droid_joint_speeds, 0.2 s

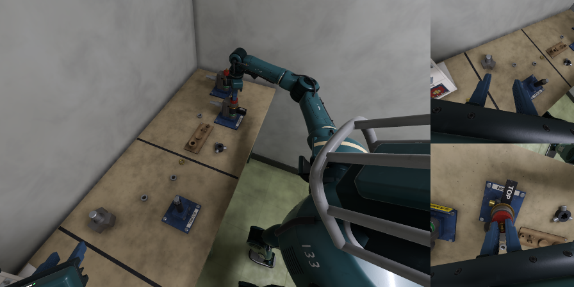R joints 93 77 -84 65 -93 98 146, 424 -610 168, 0 0 -100, -37 93 0, 12. L joints 104 50 -77 82 -73 71 -15, 587 202 366, 46 -54 -71, -76 -64 -1, 40. Torso joints 435. Base. Camera 287 171 819, 17 -58 -80, -96 -29 0

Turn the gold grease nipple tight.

[0.00, 0.00, 0.00, 0.00, 0.00, 0.00, 0.00, 0.78, 0.00, 0.00, 0.00, 0.00, 0.00, 0.00, 0.00, 0.64, 0.000, 0.000, 0.000, 0.00]
